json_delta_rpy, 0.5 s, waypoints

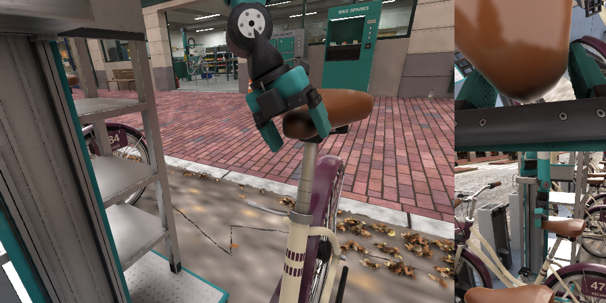R 607 146 897, 44 10 -89, 90 -4 44, 80. Camera 713 -230 1031, -52 76 -38, 84 54 -7

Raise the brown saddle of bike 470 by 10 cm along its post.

{"arm": {"position": {"x": 14.6, "y": 16.3, "z": 45.2}, "rotation": {"roll": 1.3, "pitch": -0.8, "yaw": -0.7}, "grip": 0.75}}
